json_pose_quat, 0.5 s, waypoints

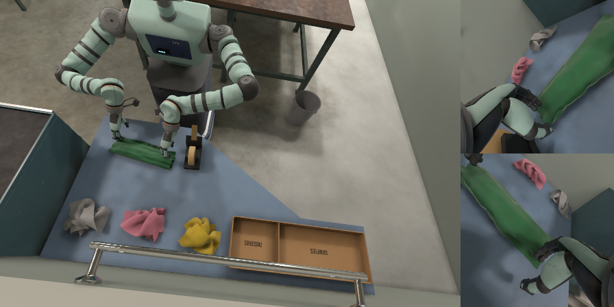R 514 -142 27, -16 3 -99, 97 -15 -17, 46, tips 13 12 105, 18 69 105, 3 71 105. L 581 81 46, 1 7 -100, -99 15 1, 36, tips 13 -15 104, 17 -64 106, 3 -64 105. Base. Camera 961 297 875, -44 5 -90, -12 99 11
{"right": {"position": [0.514, -0.142, 0.027], "rotation": [0.065, -0.756, -0.649, 0.051], "gripper": 0.046, "thumb": [0.013, 0.012, 0.105], "index": [0.018, 0.069, 0.105], "middle": [0.003, 0.071, 0.105]}, "left": {"position": [0.581, 0.081, 0.046], "rotation": [0.026, -0.651, 0.759, 0.026], "gripper": 0.036, "thumb": [0.013, -0.015, 0.104], "index": [0.017, -0.064, 0.106], "middle": [0.003, -0.064, 0.105]}, "base": [0.000, 0.000, 0.000]}

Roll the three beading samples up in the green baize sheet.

{"right": {"position": [0.512, -0.147, 0.024], "rotation": [0.056, -0.757, -0.649, 0.047], "thumb": [0.013, 0.010, 0.105], "middle": [0.003, 0.068, 0.105]}, "left": {"position": [0.581, 0.080, 0.045], "rotation": [0.026, -0.651, 0.758, 0.025]}}
